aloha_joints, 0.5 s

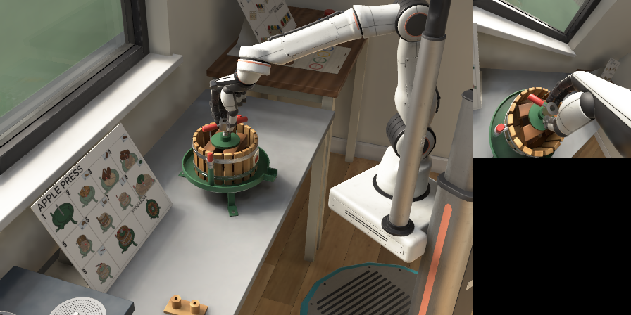R joints -55 2 109 -59 69 67, 454 369 233, 1 2 -100, 98 -20 1, 34, tips 21 41 176, 34 97 178, 9 97 177, -15 61 79, -31 60 72. Torso joints 422. Base. Camera -811 1271 1148, 67 -50 -56, -60 -80 0
[-0.966, 0.037, 1.902, -1.038, 1.202, 1.171, 0.25, 0.021, 0.041, 0.176, 0.034, 0.097, 0.178, 0.009, 0.097, 0.177, -0.015, 0.061, 0.079, -0.031, 0.060, 0.072, 0.422, 0.000, 0.000, 0.000]

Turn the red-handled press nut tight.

[-0.965, 0.020, 1.860, -1.032, 1.256, 1.107, 0.25, 0.021, 0.042, 0.176, 0.034, 0.096, 0.177, 0.009, 0.096, 0.177, -0.014, 0.061, 0.079, -0.032, 0.060, 0.072, 0.422, 0.000, 0.000, 0.000]
